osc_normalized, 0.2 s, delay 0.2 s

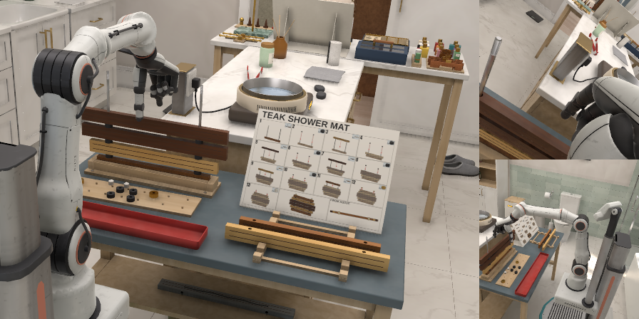R 667 61 255, 0 0 -100, 100 -1 0, 81, tips 21 -2 177, 22 138 178, 8 62 105, -14 57 94, -30 55 85. Base. Camera -881 -625 856, 88 23 -41, 28 -96 7

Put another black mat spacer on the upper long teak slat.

[-0.283, 0.004, -0.025, 0.014, -0.006, 0.025, 0.24, 0.000, 0.065, -0.002, 0.000, -0.055, 0.001, 0.000, 0.000, 0.000, 0.000, 0.000, 0.000, 0.000, 0.000, 0.000, 0.000, 0.000, 0.000]
